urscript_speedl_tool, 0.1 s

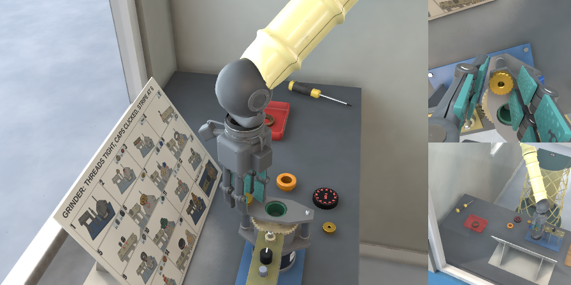R 27 588 572, 0 100 0, 73 0 69, 36. Base. Camera 760, -3 63 78, 100 5 0

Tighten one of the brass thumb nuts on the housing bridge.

speedl(in_tool([0.006, -0.001, -0.008, 0.01, 0.02, -2.08]), a=5)
rq_move(172)
set_base([0.000, 0.000, 0.00])
